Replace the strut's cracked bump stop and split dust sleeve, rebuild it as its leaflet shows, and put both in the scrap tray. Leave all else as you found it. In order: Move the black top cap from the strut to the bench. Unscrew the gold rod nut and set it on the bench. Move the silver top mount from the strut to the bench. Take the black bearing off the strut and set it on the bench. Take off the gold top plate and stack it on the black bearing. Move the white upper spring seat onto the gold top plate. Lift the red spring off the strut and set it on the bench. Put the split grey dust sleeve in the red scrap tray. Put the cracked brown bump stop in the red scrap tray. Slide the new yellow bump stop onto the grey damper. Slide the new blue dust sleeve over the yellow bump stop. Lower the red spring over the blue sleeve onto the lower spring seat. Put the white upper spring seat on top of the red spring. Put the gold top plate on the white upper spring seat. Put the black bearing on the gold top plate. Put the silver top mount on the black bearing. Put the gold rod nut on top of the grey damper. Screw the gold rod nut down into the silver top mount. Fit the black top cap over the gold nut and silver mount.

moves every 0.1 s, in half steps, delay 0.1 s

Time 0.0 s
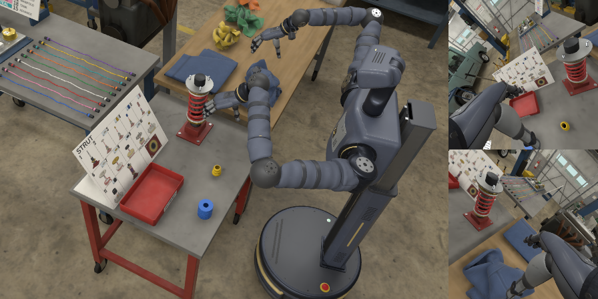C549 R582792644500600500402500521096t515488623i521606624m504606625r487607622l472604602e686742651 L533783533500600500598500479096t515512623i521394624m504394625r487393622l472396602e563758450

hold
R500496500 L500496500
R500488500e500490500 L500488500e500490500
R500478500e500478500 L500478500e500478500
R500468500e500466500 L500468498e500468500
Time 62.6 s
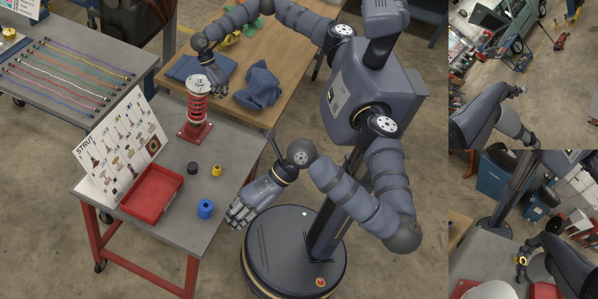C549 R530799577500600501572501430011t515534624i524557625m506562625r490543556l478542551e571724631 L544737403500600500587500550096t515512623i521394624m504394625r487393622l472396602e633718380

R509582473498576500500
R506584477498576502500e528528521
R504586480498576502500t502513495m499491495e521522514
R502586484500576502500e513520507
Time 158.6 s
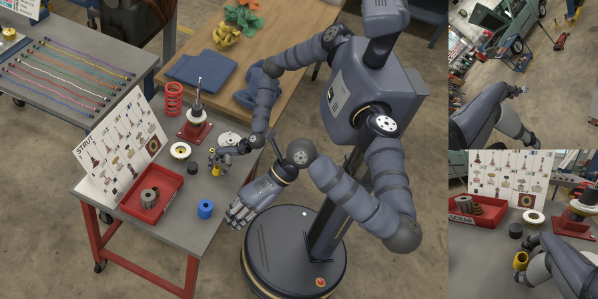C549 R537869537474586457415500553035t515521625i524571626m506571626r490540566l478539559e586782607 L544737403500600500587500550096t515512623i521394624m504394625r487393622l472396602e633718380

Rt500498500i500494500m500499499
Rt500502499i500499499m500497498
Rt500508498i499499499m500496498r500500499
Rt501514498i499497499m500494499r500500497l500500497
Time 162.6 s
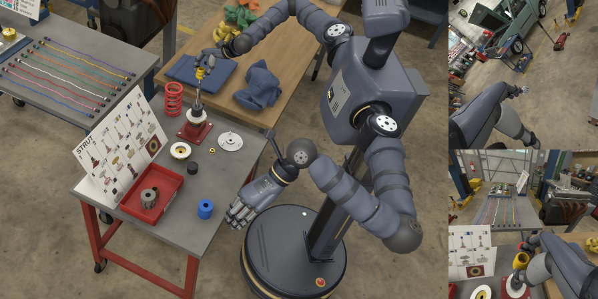C549 R511789597463588470438501579028t515523625i524566625m506567626r490542556l478542551e600733650 L544737403500600500587500550096t515512623i521394624m504394625r487393622l472396602e633718380

R498558498
R502556500t499513497m501494498
R502548500
R502542502
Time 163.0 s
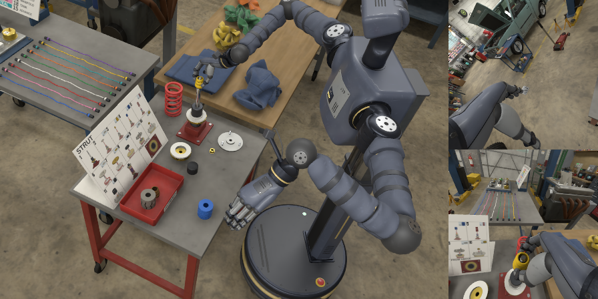C549 R511801597465589471438501579028t515523624i524566625m506568626r490542556l478542551e597737648 L544737403500600500587500550096t515512623i521394624m504394625r487393622l472396602e633718380

R502544500
R500552500
R500562500t502512498i499494499
R502564500
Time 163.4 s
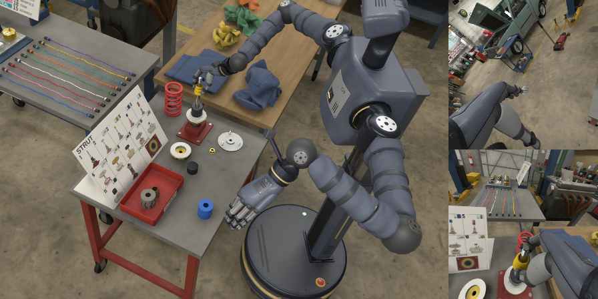C549 R511812597465589471438501579028t514524624i524566625m507568626r490542556l478542551e596741646 L544737403500600500587500550096t515512623i521394624m504394625r487393622l472396602e633718380

R502564500e487524485
R502558500
R500546500
R500534498
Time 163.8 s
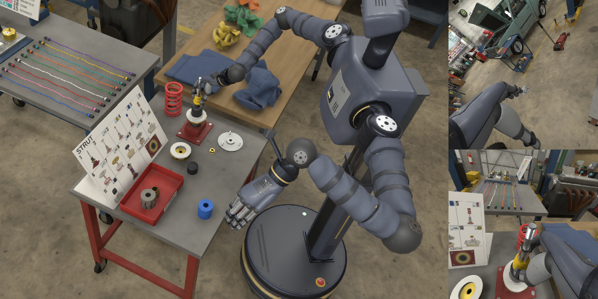C549 R511825597465589471438501579028t515524625i524566626m507568626r490542556l478542551e594746644 L544737403500600500587500550096t515512623i521394624m504394625r487393622l472396602e633718380

R502522500
R502510500
hold
hold
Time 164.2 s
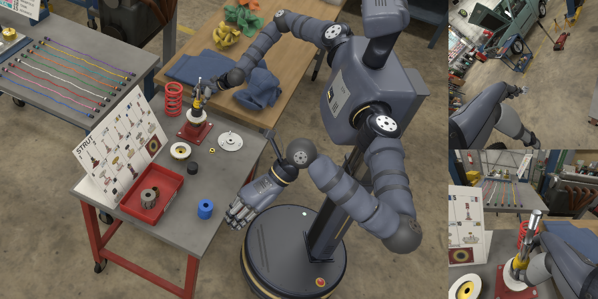C549 R511829597465589471438501579028t515524625i524566626m507568626r490542556l478542551e593749642 L544737403500600500587500550096t515512623i521394624m504394625r487393622l472396602e633718380

Rt501506499i499497499m499496499
Rt499500500i500499500m500499500
Rt500498500i500502500m500502500
Rt500497500i500503500m500503500
Rt500496500i500504500m500504500
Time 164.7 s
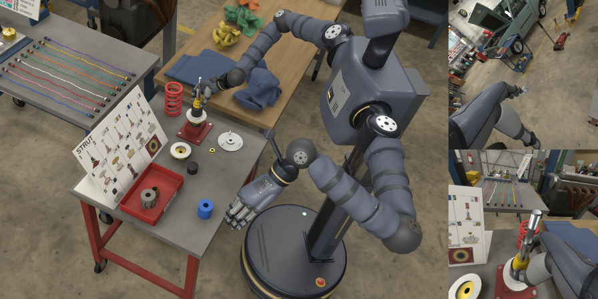C549 R511829597465589471438501579031t515522625i524567626m507569626r490542556l478542551e593749642 L544737403500600500587500550096t515512623i521394624m504394625r487393622l472396602e633718380

Rt500493500i500510500m500508500r500499502l500499501
Rt500487499i500516499m500515499r500497503l500500503
Rt500483499i499520499m499519499r500498506l500499503
Rt500487500r500499504l501497504
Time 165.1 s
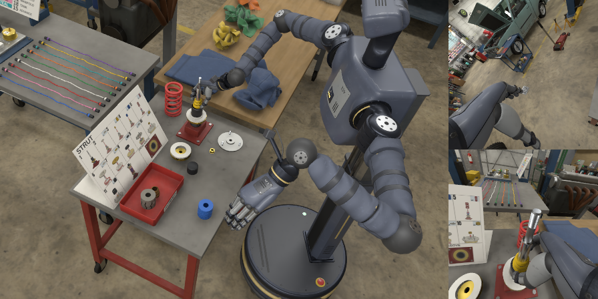C549 R512829597465589471438501579048t515515625i524577626m507578626r490541558l478541552e593749642 L544737403500600500587500550096t515512623i521394624m504394625r487393622l472396602e633718380

Rm499507500r500500503l501498505
Ri500502500r500500502
Rr500500502
R500490500r500500502l500500502
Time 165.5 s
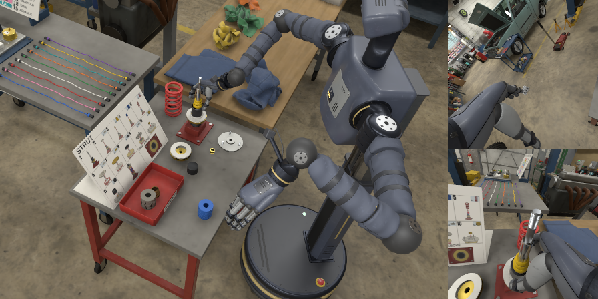C549 R511829597465589471438501579075t515502625i524591625m506592625r490540563l479539558e593749642 L544737403500600500587500550096t515512623i521394624m504394625r487393622l472396602e633718380

R500472500r500500502
R500446500r500500502
R500424500
R500412500e510458519
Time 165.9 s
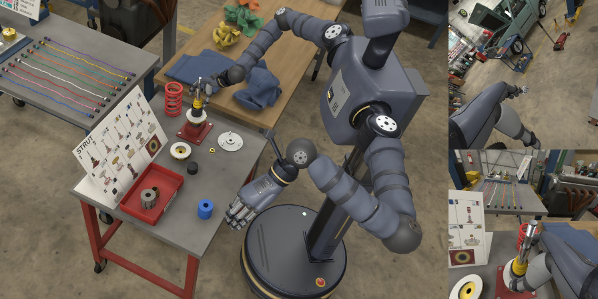C549 R511823597465589471438501579075t515502625i524591625m506592625r490540565l479539560e594746644 L544737403500600500587500550096t515512623i521394624m504394625r487393622l472396602e633718380

R500406500e508456517
R498404500
R498404500
R500408496500498500500
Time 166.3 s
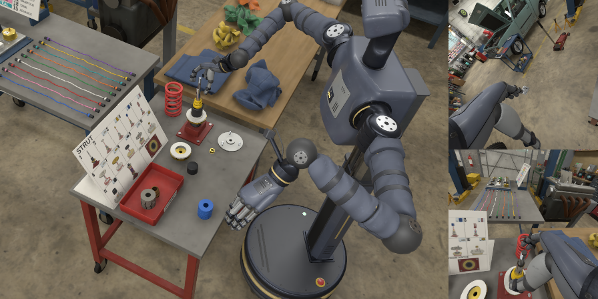C549 R511803597465589471438501579075t515502625i524591625m506592625r490540566l479539560e597738648 L544737403500600500587500550096t515512623i521394624m504394625r487393622l472396602e633718380

R501416488500494500500
R503436470500490500500
R507466446500486500500
R508494422498484500500e464510480
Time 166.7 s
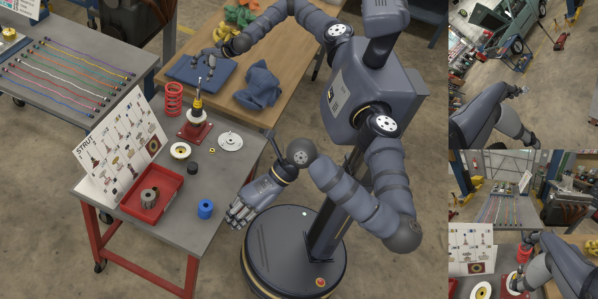C549 R512785594466589470435501576075t515502625i524591625m506592625r490540566l479539560e598733649 L544737403500600500587500550096t515512623i521394624m504394625r487393622l472396602e633718380

R509520406500482500500e453524471
R510534400500480502500e449530465
R512544403498480502500
R513548405498480500500
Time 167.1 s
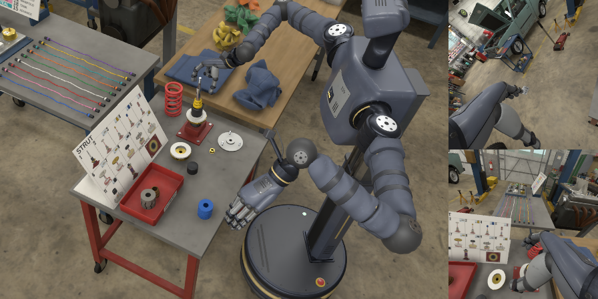C549 R514787574470589466425501567075t515502625i524591625m506592625r490540566l479539560e588737643 L544737403500600500587500550096t515512623i521394624m504394625r487393622l472396602e633718380

R513552407500482500500
R511554409500482502500
R511556409498480502500e465542450
R511558411498480500500e467540447
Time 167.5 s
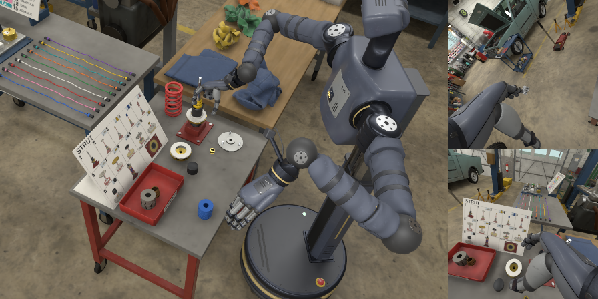C549 R517798553475589461417501555075t515502625i524591625m506592625r490540566l479539560e579747633 L544737403500600500587500550096t515512623i521394624m504394625r487393622l472396602e633718380

R511558411500480500500e469542443
R513558411500480502500e474544441
R511558413500480502500e478542440
R511560413498480500500e482540438
